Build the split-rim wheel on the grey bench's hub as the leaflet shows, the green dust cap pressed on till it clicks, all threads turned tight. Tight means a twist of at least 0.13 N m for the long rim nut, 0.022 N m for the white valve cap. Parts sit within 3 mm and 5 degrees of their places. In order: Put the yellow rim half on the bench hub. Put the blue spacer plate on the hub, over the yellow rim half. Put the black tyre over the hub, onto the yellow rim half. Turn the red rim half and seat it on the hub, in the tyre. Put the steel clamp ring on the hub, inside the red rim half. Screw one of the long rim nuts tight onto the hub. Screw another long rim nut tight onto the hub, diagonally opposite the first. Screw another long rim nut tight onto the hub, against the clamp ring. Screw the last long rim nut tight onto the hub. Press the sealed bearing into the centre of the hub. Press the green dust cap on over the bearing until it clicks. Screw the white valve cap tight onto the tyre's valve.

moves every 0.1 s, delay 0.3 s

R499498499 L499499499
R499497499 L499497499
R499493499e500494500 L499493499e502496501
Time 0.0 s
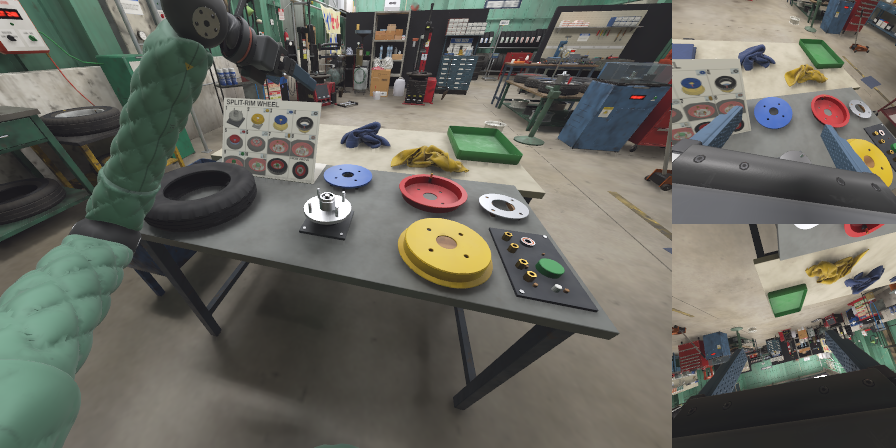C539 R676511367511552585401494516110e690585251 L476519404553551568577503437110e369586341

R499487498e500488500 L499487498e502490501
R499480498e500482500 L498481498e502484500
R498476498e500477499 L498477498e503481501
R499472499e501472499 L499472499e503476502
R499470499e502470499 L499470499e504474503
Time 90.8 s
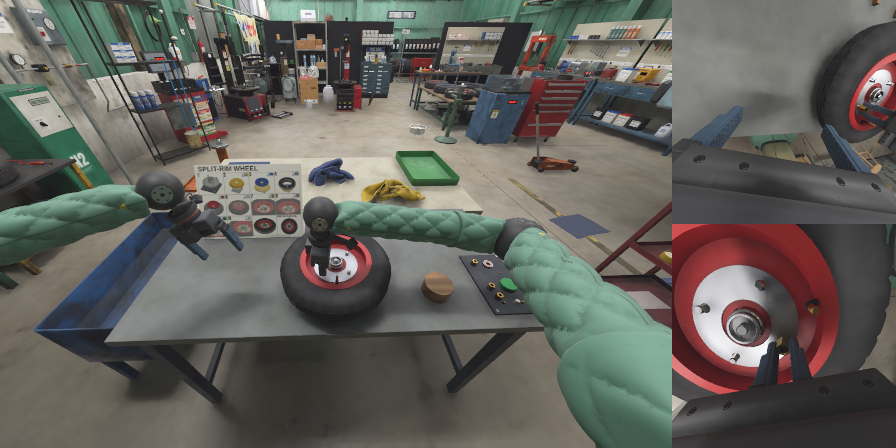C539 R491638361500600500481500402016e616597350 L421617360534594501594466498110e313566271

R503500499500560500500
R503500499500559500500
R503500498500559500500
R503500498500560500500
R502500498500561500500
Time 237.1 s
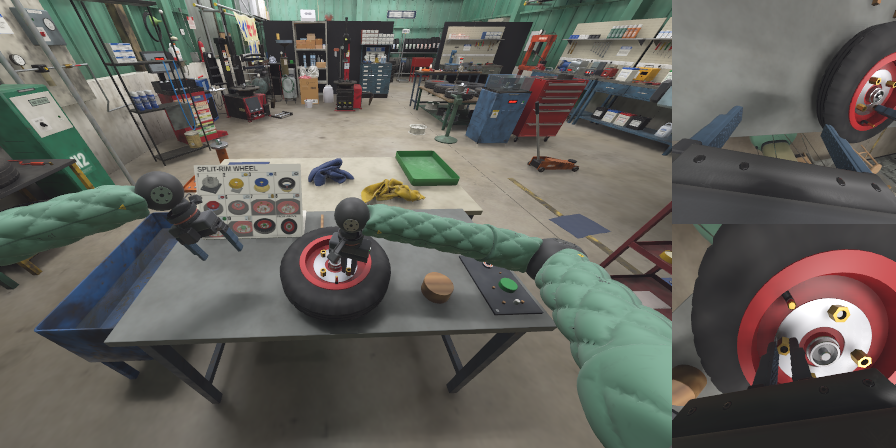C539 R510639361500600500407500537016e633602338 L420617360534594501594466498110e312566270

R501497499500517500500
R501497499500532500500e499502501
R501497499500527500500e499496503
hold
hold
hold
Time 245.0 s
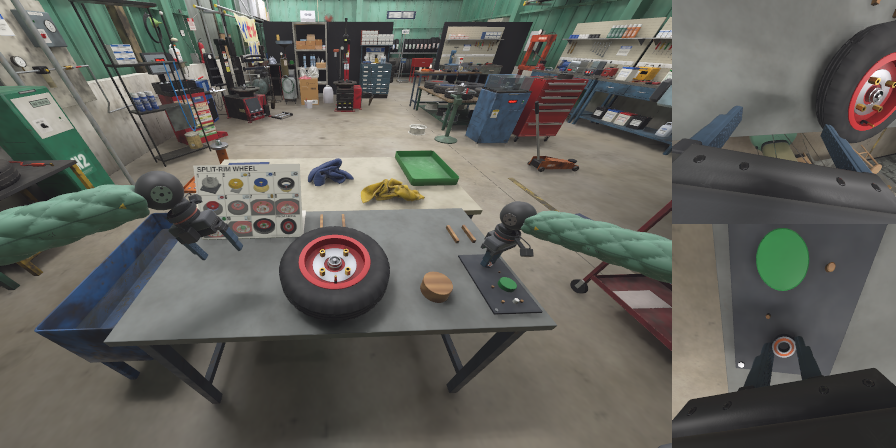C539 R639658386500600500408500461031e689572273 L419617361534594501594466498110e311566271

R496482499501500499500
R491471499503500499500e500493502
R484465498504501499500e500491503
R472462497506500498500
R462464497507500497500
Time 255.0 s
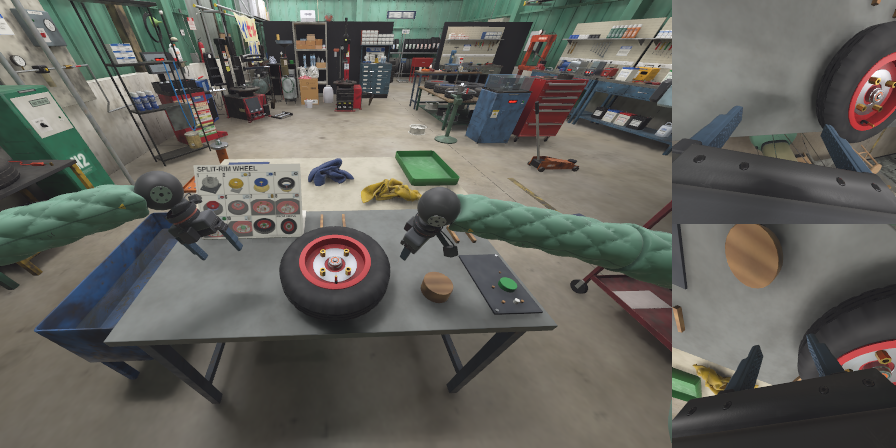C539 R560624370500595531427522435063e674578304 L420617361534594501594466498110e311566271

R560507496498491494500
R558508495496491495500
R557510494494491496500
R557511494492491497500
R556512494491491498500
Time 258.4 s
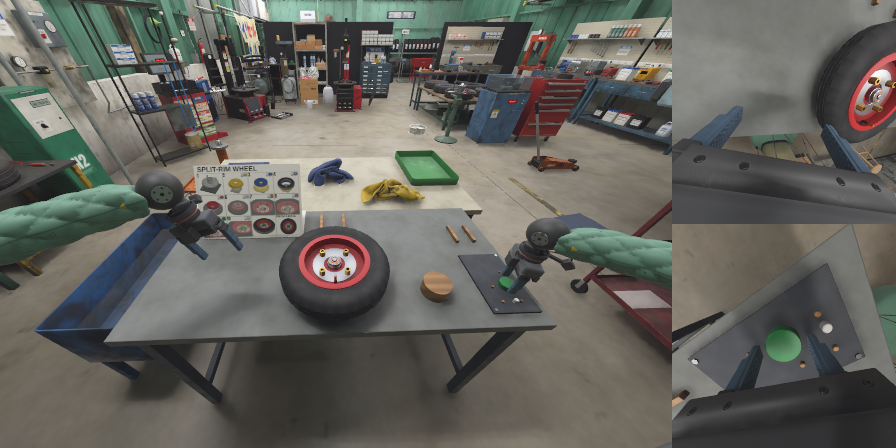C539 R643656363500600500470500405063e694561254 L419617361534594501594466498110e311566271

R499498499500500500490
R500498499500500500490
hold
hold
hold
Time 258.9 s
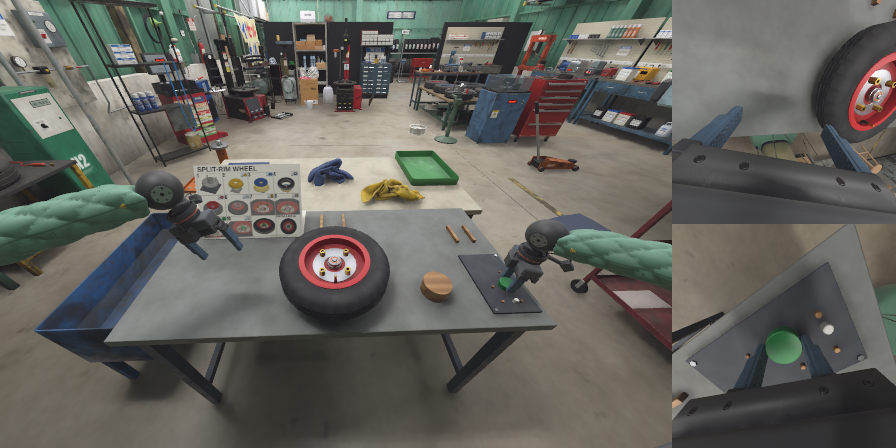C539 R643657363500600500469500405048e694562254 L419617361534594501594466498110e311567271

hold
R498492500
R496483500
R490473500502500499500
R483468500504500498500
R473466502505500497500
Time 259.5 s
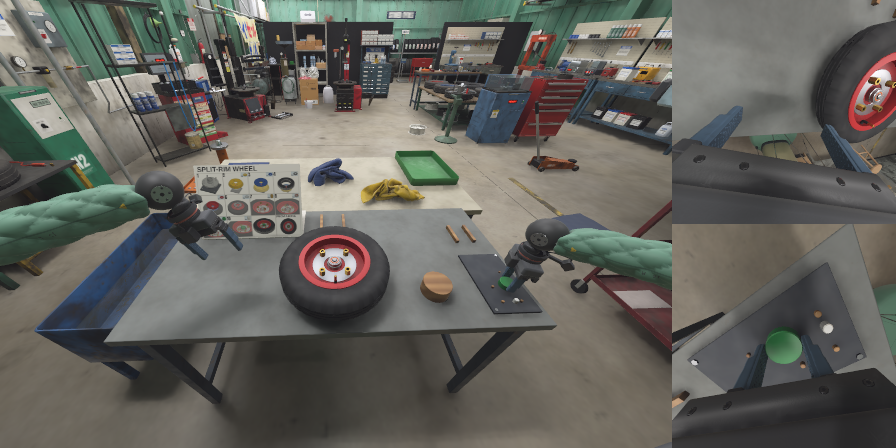C539 R642655363500600500469500405048e694561254 L419617361534594501594466498110e311566271

R463466504507500497500
R454469504508500497500e498503519
R452474504509500497500
R447475505510500497500
R446478504509499498500
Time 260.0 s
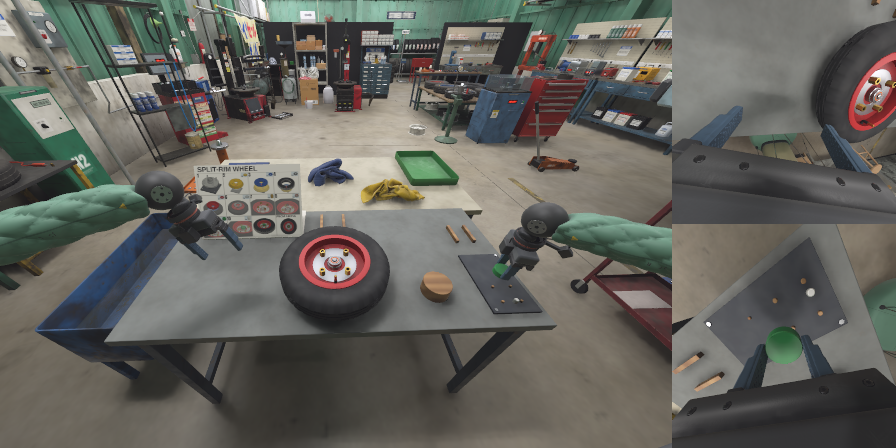C539 R630640364504600509469509405048e694560254 L419617361534594501594466498110e311567271

R446480504508499500500
R446482504507500501500
R445484504506500501500
R444484504506500502500e484515545
R445487504505499502500e483512546
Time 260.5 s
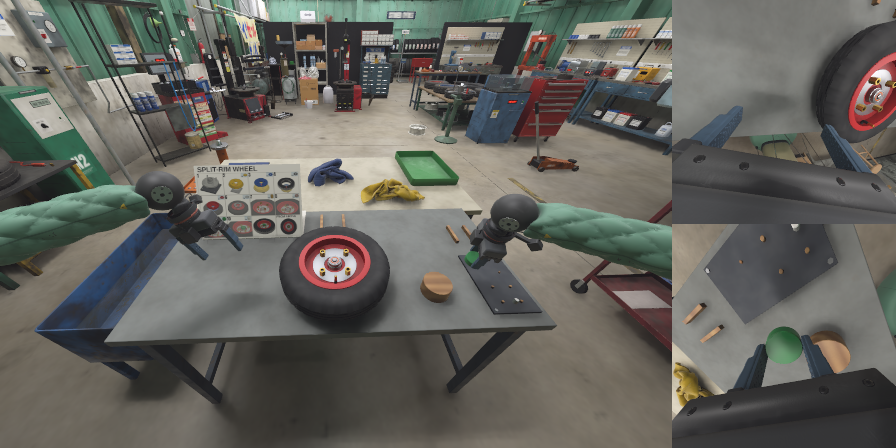C539 R604629367507597524470525408048e692563265 L419617361534594501594466498110e311567271

R446489503504499503500
R444492503502499503500
R444493503501500504500
R442495503500499504500
R443495502500499504500
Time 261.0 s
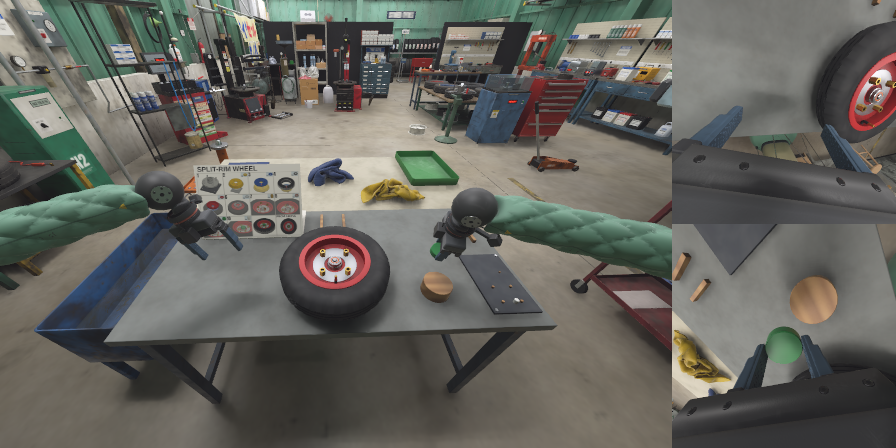C539 R576623369503595532470531410048e684570286 L420617361534594501594466498110e311566271

R443496502498499503500e463514552
R444497501496500503500
R444499501493500502500
R446500499491499501500
R446501500490499500500
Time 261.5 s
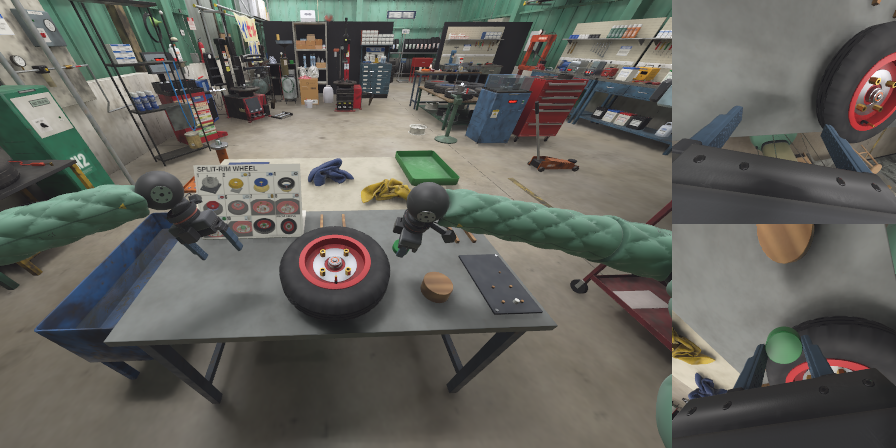C539 R547621371498595530469528409048e669578311 L420617361534594501594466498110e311566271

R447503500490500500500
R451506499490500500500e450510537
R455509499490500499500
R462512499492500499500
R466515499493500498500
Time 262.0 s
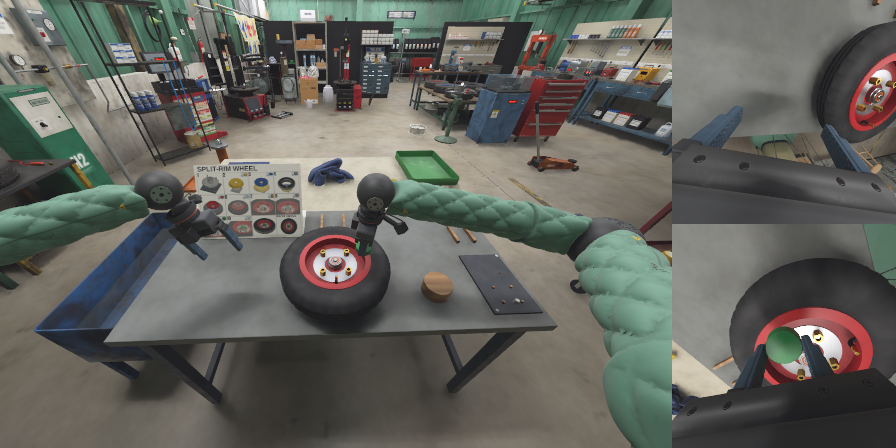C539 R519623371497599514469512406048e645584335 L420617360534594501594466498110e312566270

R475513499495500499500
R482510499497500499500
R492505499
hold
R501498499500500500500
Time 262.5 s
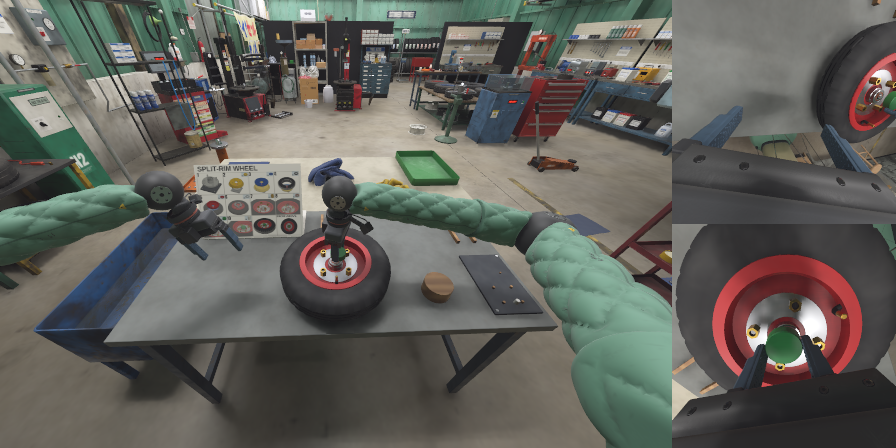C539 R501629371500600501469501405048e626589347 L420617360534594501594466499110e312566270

hold
hold
R501502500
R501505500
R501508499
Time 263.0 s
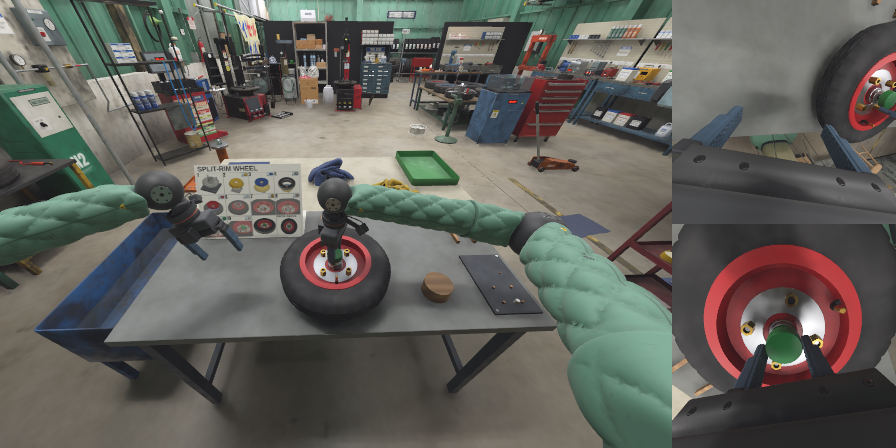C539 R500630371500600500469500405048e623590349 L420617360534594501594466498110e312566270

R501508499
R501508499
R501507499
R501507499
R501506499
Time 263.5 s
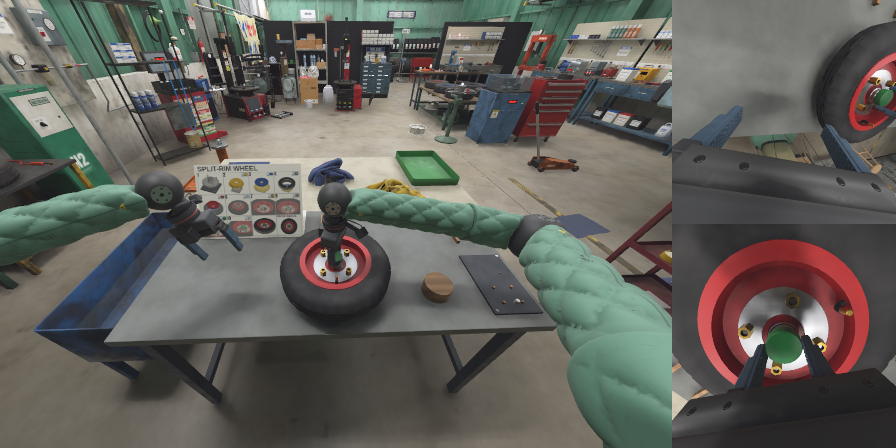C539 R500634371500600500469500405048e623592348 L420617360534594501594466498110e312566270

hold
hold
R501502499500500500510
R501502499499500500509
hold
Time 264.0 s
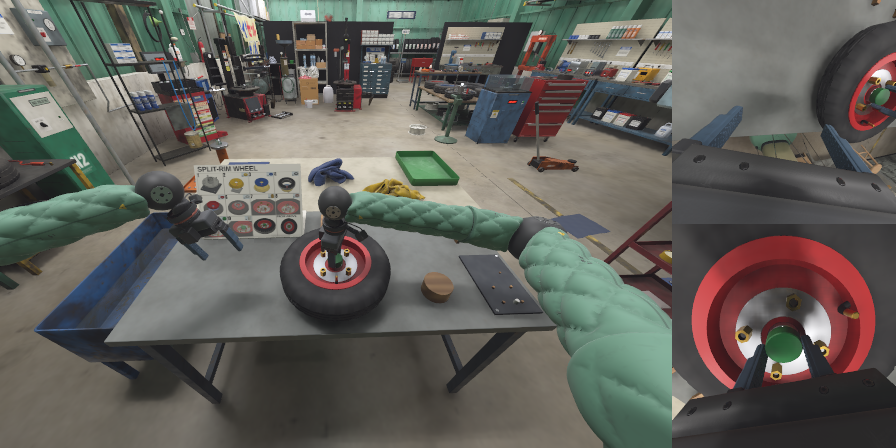C539 R500636371500600500469500405048e623593348 L420617360534594501594466498110e312566271

hold
R501497499501500500500
R501494498
R501491498
R501489499
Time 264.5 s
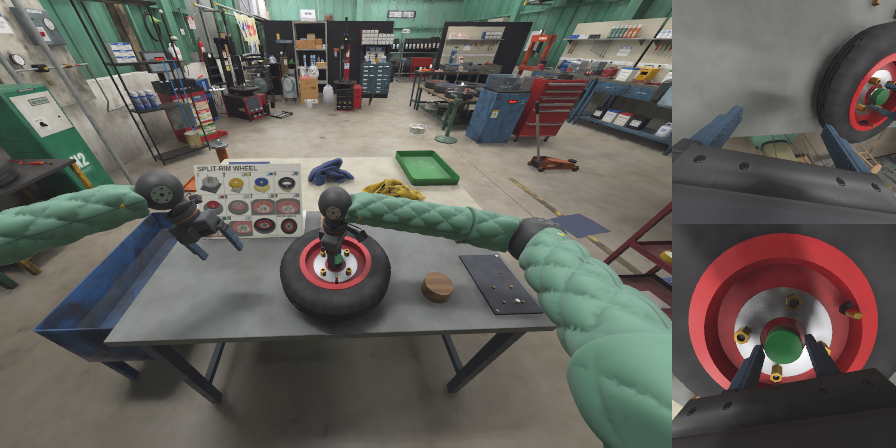C539 R500637371500600499469499405057e623594347 L420617360534594501594466499110e312566270

R501490500
R501493499
hold
hold
R501499499500500500460
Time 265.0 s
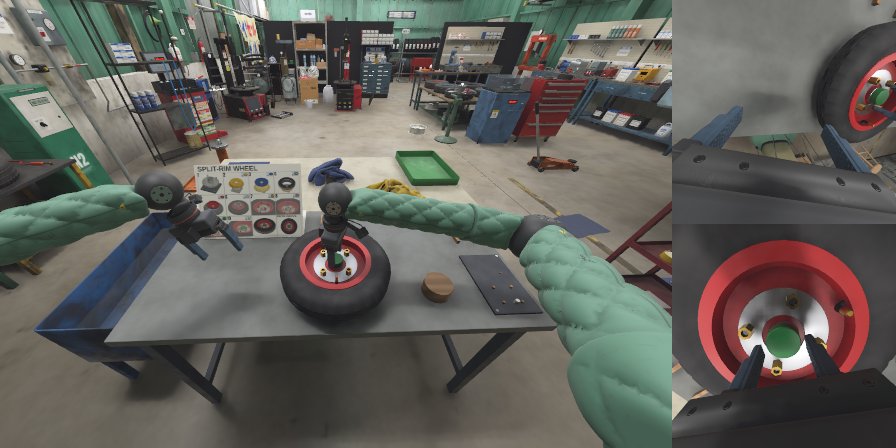C539 R500633371500600500469500405057e623592348 L420617360534594501594466498110e312566270

R501499499500500500460
R501499499500500500460
hold
hold
hold
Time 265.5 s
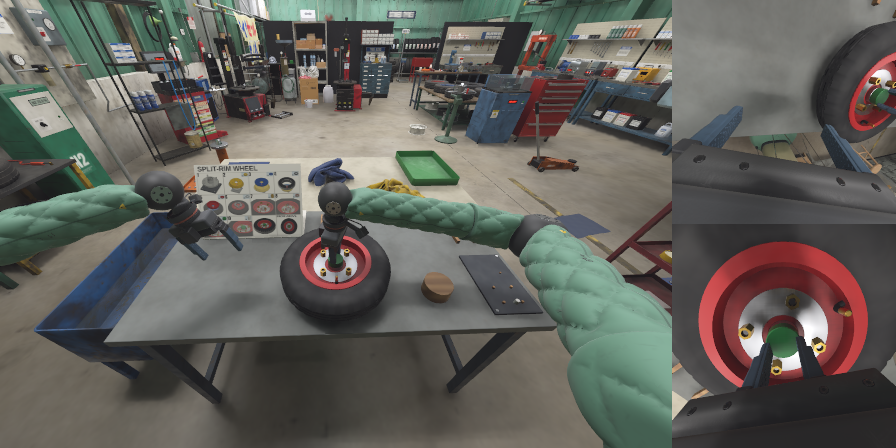C539 R500633371500600500469500405023e623592348 L420617360534594501594466498110e312566270

hold
R500500499
R500503499
R501505499
R501506499
R501508499
R501511499
R502513499
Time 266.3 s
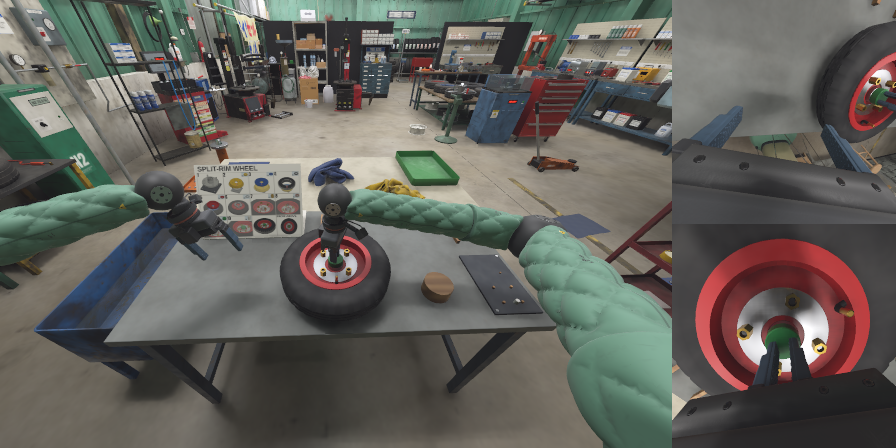C539 R500634371500600500469500405016e623592348 L420617360534594501594466498110e312566270

R502514500
R502515500
hold
hold
R502508499
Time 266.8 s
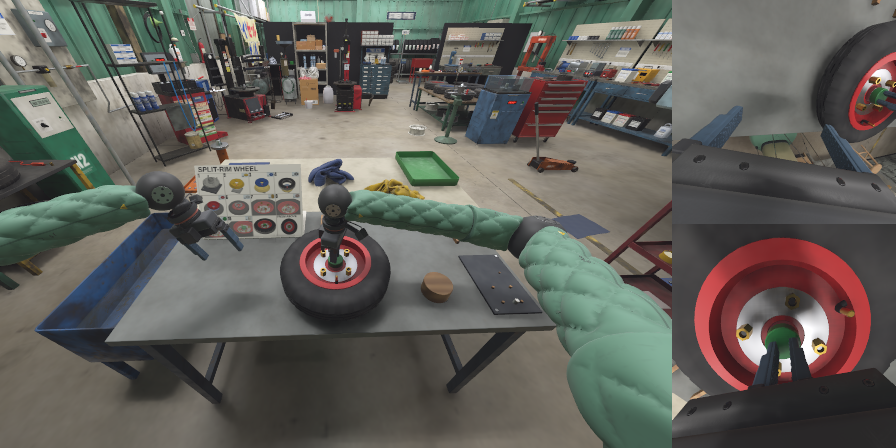C539 R500635372500600500469500405016e623593349 L420617361534594502594466498110e312567272

R503501499
R506490499501499500500
R512478498503498501500
R522471495505496501500
R533474493507495501511
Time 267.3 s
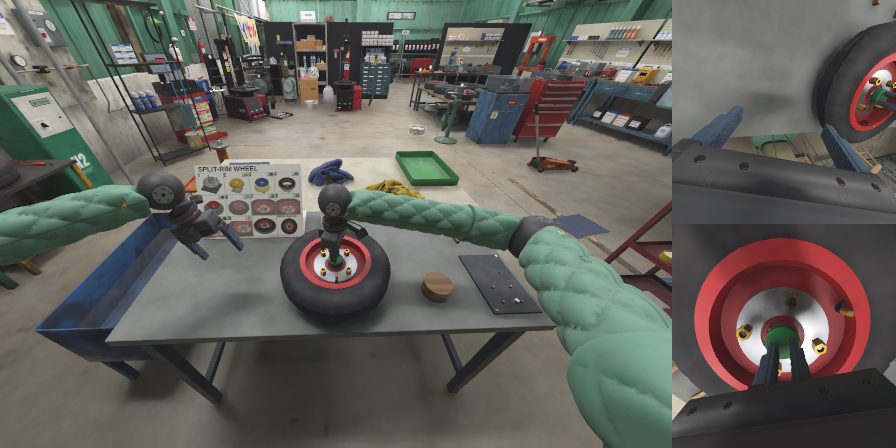C539 R500635372500600500469500405016e623593348 L420618361534594501594466499110e312567272

R544482494509493501500
R552490494510491501500
R556495495510490500500
R558498496510490499500
R559499497510490497500e551485455
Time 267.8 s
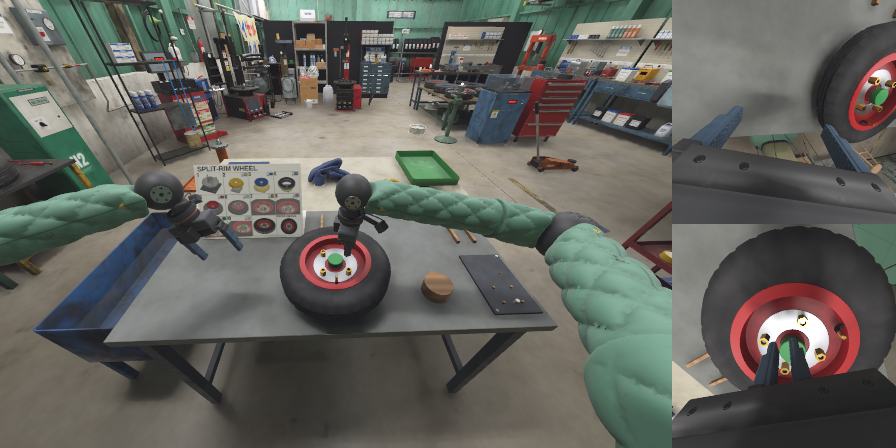C539 R512624370498600509477509403019e637586342 L420617360534594502594466498110e312566270

R559500497509490496500
R558500497507491496500
R558502496505491495500
R558503496504491494500
R558504495503491494500
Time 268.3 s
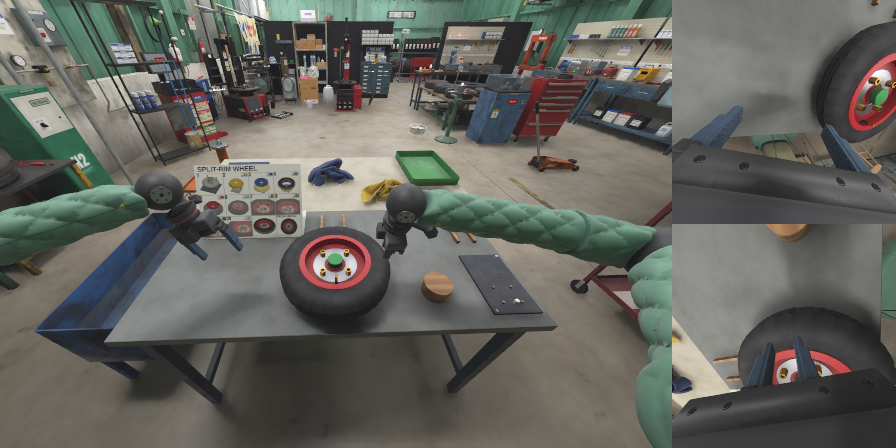C539 R541623368498596526495526404027e663579319 L420617360534594501594466498110e311566270

R558505494501492494500
R559506493499492493500
R557507492498492493500
R556507491498492494500
R556508487496491495500
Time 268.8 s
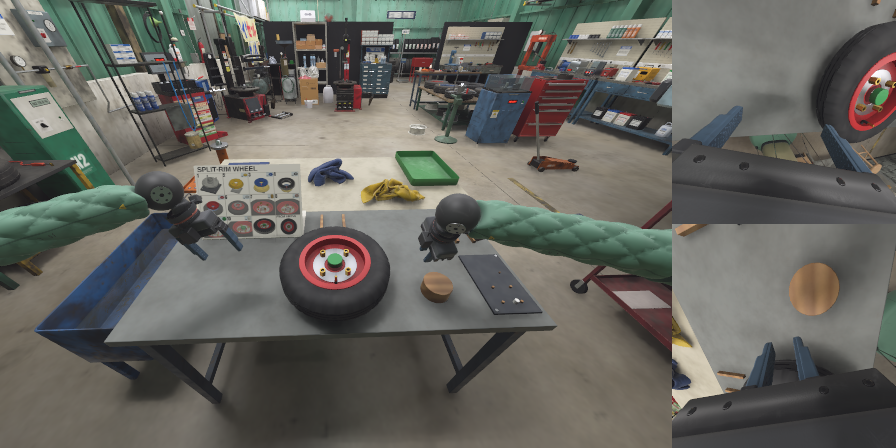C539 R571626366502595532513532406027e682572291 L420617361534594501594466498110e311566271

R554510484494491496500
R554511481492491497500
R554513479490491498500
R552514479489491499500
R548514481490492500500
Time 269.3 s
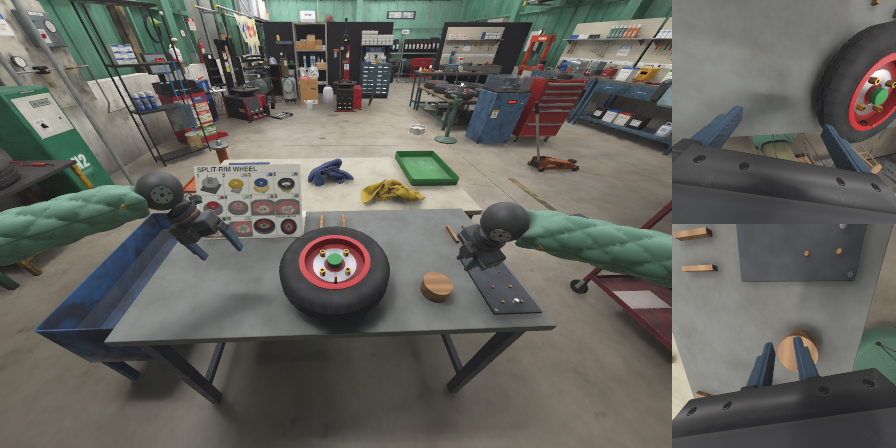C539 R599630361507596527530524408027e692564266 L419617361534594501594466498110e311567271

R545516483491492501500
R542517486491492501500
R538518489492493502500
R532518491493494503500
R525514493495496502500
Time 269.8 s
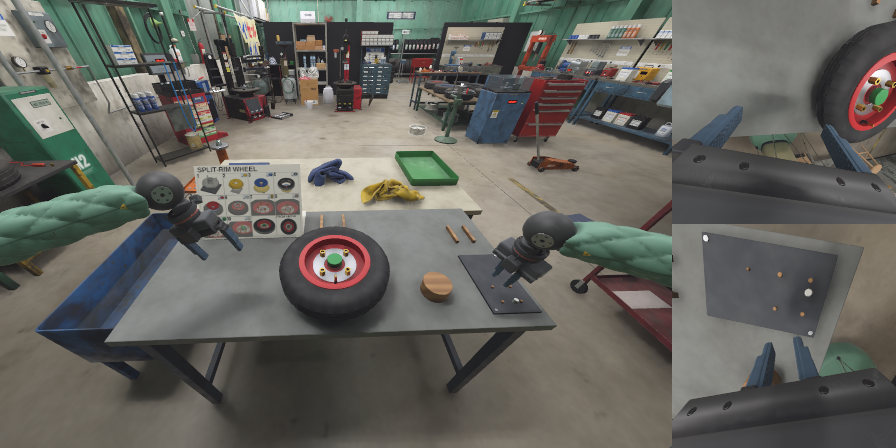C539 R625638352505599511544508411027e695556246 L419617361534594501594466498110e311567272

R518510495496497501500
R510505497
hold
hold
hold
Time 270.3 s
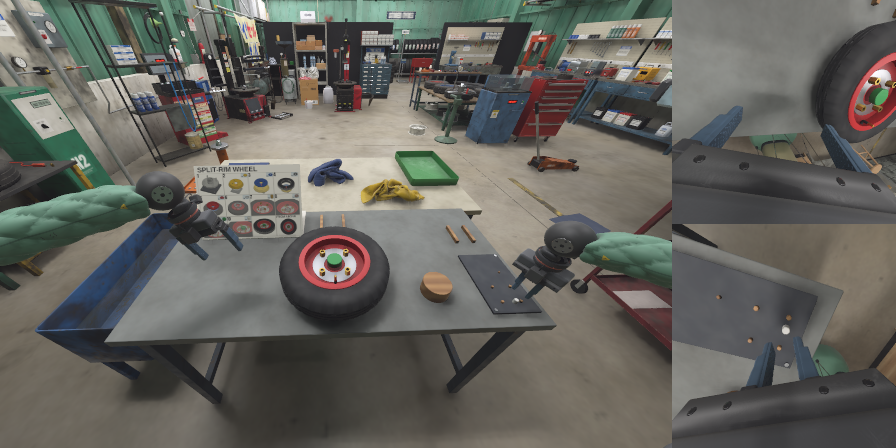C539 R640647348500600500553500415027e695553241 L419617361534594501594466498110e311567272

R499505499
R499513499
R499519499
R499519500
R499517500
R499512499500499500495
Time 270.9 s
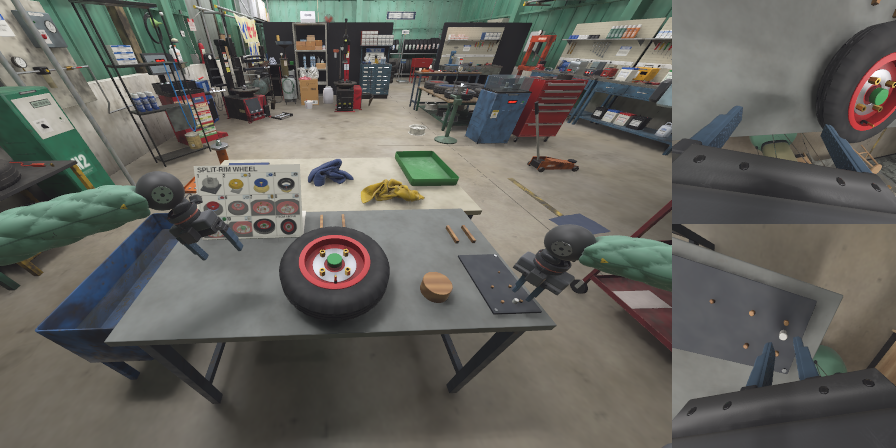C539 R641650348500600500553500415027e695554241 L419617361534594501594466498110e311567272

R500506498500500500500
hold
R499498499501501500495
R499498499
R499498499500500500495
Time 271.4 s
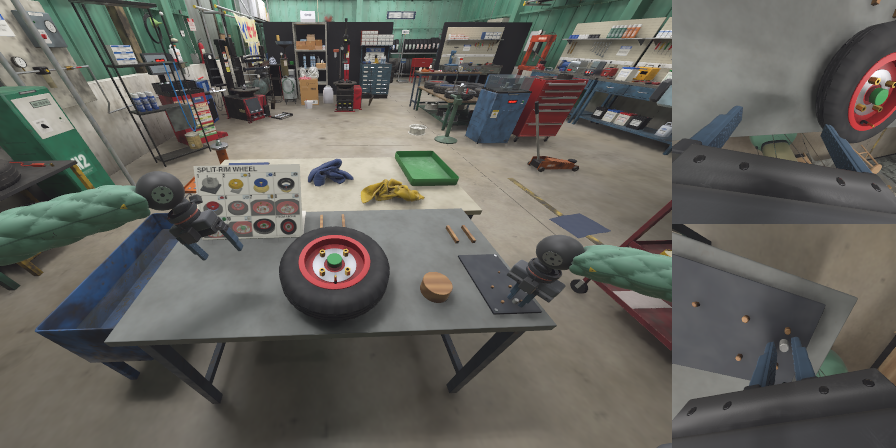C539 R641658348500600500553500415022e695556244 L419617361534594501594466498110e311567271

hold
R500498500500500500497
hold
R499498499500500500497
R499499498500500500497
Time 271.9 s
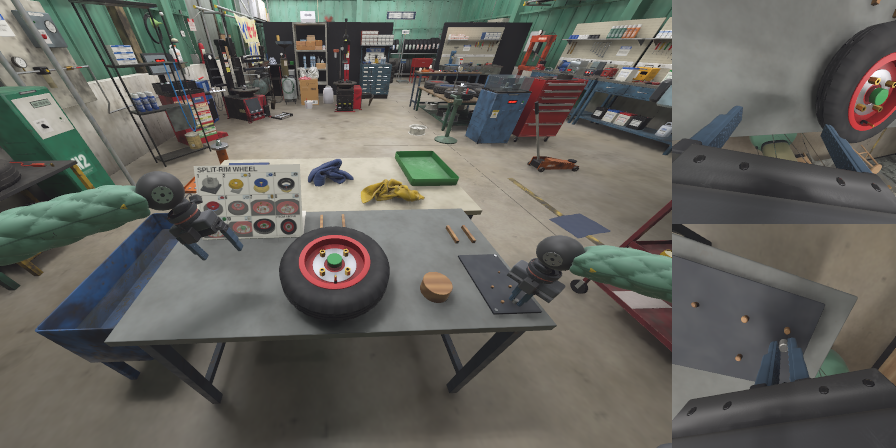C539 R641658348500600500553500415013e695556244 L419617361534594501594466498110e311567272

R499499499500500500497
R500498499500500500497
R500498499500500500497
R499495499500500500497
R498488499501499500497
R494478500501497499497
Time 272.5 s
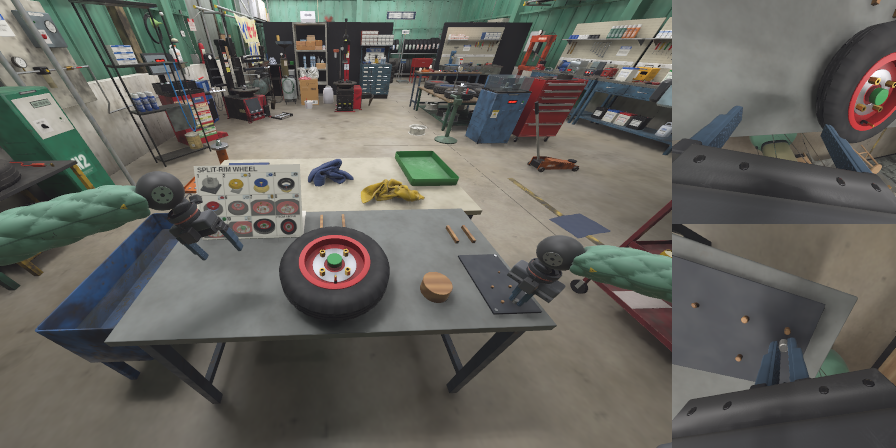C539 R641658348500600500553500415012e695555244 L419617361534594501594466498110e311567272

R488470501502494498497
R479464504504490497497
R471463507506486496497
R463466511507481494497
R456471514508477493497
